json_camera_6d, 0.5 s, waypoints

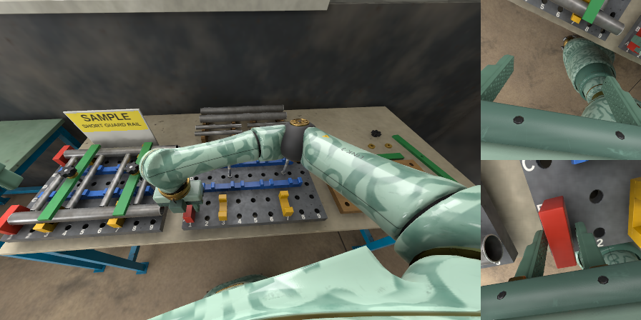R -154 145 486, -1 62 78, 100 -5 5, 36. L -393 41 222, 1 64 77, 97 -21 16, 110. Base. Head -15 51. Camera 524, 0 -63 -77
{"right": {"position": [-0.154, 0.145, 0.486], "rotation": [-0.067, -0.780, 0.622, 0.998, -0.048, 0.047], "gripper": 0.036}, "left": {"position": [-0.393, 0.041, 0.222], "rotation": [-0.260, -0.744, 0.615, 0.965, -0.206, 0.160], "gripper": 0.110}, "base": [0.000, 0.000, 0.000], "head": [-0.261, 0.883]}

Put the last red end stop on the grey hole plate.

{"right": {"position": [-0.105, 0.106, 0.450], "rotation": [-0.068, -0.777, 0.626, 0.998, -0.053, 0.042], "gripper": 0.041}, "left": {"position": [-0.393, 0.041, 0.222], "rotation": [-0.262, -0.746, 0.613, 0.965, -0.202, 0.166], "gripper": 0.110}, "base": [0.000, 0.000, 0.000], "head": [-0.254, 0.887]}
